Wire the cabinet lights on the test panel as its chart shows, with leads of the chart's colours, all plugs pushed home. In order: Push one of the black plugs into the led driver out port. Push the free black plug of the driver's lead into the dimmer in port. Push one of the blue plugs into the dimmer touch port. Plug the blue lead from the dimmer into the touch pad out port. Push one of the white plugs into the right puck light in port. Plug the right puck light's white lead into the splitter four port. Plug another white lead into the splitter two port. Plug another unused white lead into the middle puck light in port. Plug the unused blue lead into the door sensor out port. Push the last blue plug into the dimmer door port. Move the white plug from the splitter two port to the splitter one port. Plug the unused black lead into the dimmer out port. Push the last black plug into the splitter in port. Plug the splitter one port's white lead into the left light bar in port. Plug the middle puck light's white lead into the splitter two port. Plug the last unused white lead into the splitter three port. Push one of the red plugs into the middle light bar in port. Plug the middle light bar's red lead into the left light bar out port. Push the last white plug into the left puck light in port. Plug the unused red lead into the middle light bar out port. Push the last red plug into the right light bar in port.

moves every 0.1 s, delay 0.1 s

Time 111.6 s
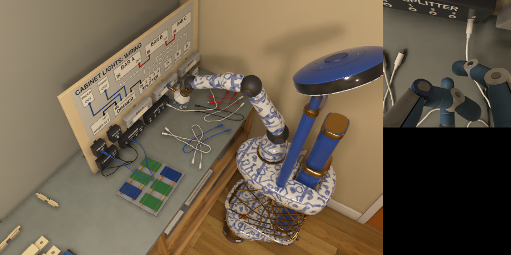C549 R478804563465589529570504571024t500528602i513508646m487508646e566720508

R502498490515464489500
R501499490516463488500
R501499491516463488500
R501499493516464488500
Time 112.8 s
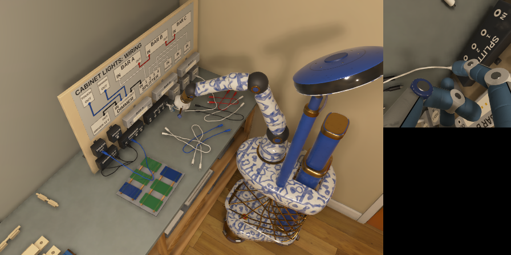C549 R478804554465587535426451547024t500528602i513508646m487508646e572717509

R499500495516465486500
R498500494516465486500
R499501494517464485500
R498502494517464485500
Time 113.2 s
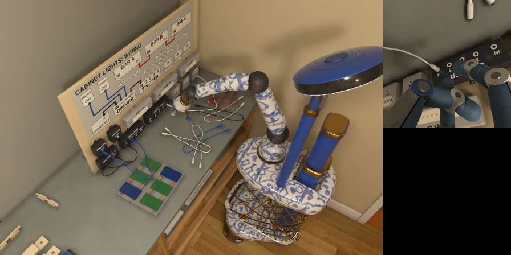C549 R478804551464586537407468484024t500528602i513508646m487508646e572717510

R498501494516465485500
R497501494516465485500
R497502494517465484500
R497503494517466484500
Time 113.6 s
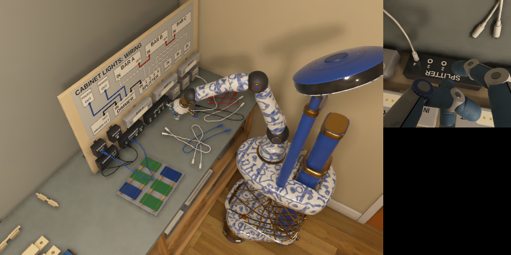C549 R477805549464585539424498435024t500528602i513508646m487508646e572717511

R497503493517466484500
R496503493516465484500
R496504493516465484500
R496505493517466483500
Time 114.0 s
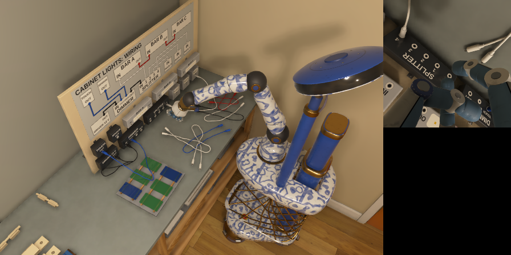C549 R475806546464584541469531410024t500528602i513508646m487508646e570718512

R496506492517466483500
R495507491516466483500
R495508491516468484500
R495509491514472486500
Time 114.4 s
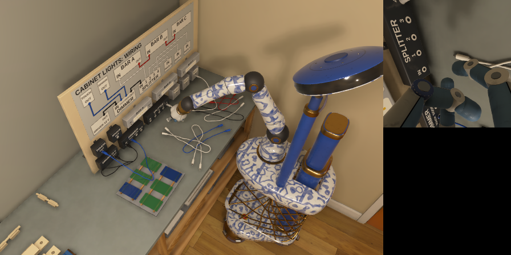C549 R473809542464583544524553419024t500528602i513508646m487508646e567720513

R495511491511477488500
R495516491508484492500
R495523490505490495500
R496527492
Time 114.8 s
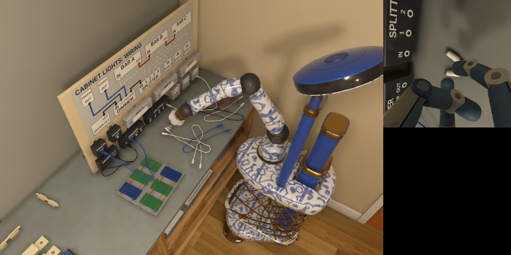C549 R471815539464582545549557434024t500528602i513508646m487508646e564722513

R498526495
R499516498500500500500
hold
R501500500
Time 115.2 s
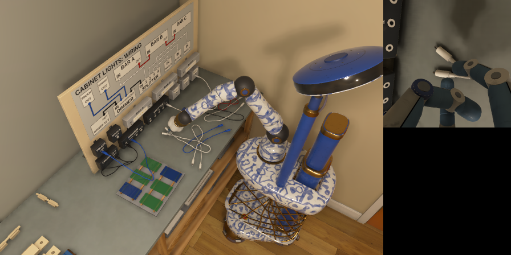C549 R470824537465582545551557436024t500528602i513508646m487508646e559725512

R501500500
R499501501
R495506506500498500500
R492512510500496500500
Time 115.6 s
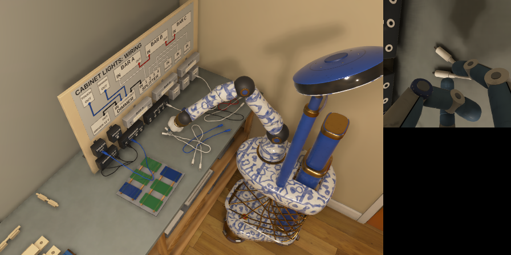C549 R469825538464582545552557437024t500528602i513508646m487508646e558726513

R492514510
R494513508
R496512505500499501500
R497511503
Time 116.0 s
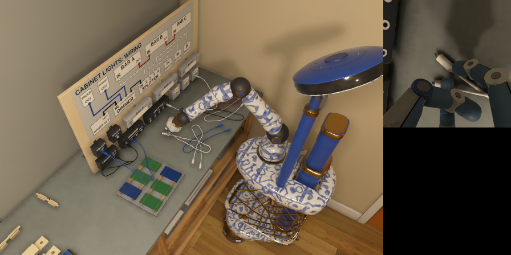C549 R466830541463582544554557438024t500528602i513508646m487508646e555729514

R499510502
R499508501m499501501
R499507500m495504503
R499505500m491509506
